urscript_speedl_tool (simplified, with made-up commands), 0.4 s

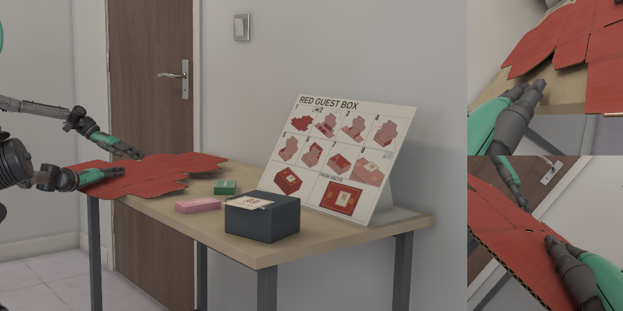R -386 449 1740, 34 81 48, 41 -58 70, 27, tips 55 104 74, 26 141 100, 4 151 106, -18 145 98, -39 120 89. L -404 424 2046, 21 98 -6, -94 21 27, 29, tips 56 -104 74, 27 -143 97, 4 -153 102, -18 -145 97, -39 -120 88. Base. Camera 1146, 0 18 98, 100 -1 0

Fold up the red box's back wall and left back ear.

right: speedl(in_tool([-0.005, 0.023, 0.006, -0.42, -0.12, -0.07]), a=5)
right: rq_move(183)
right: set_thumb([-0.001, 0.000, 0.000])
right: set_index([0.000, 0.000, 0.000])
right: set_middle([-0.001, 0.007, -0.009])
right: set_ring([0.000, 0.000, 0.000])
right: set_little([0.000, 0.000, 0.000])
left: speedl(in_tool([0.000, 0.000, 0.000, 0.00, 0.00, 0.00]), a=5)
left: rq_move(176)
left: set_thumb([0.000, 0.000, 0.000])
left: set_index([0.000, 0.000, 0.000])
left: set_middle([0.000, 0.000, 0.000])
left: set_ring([0.000, 0.000, 0.000])
left: set_little([0.000, 0.000, 0.000])
set_base([0.000, 0.000, 0.000])
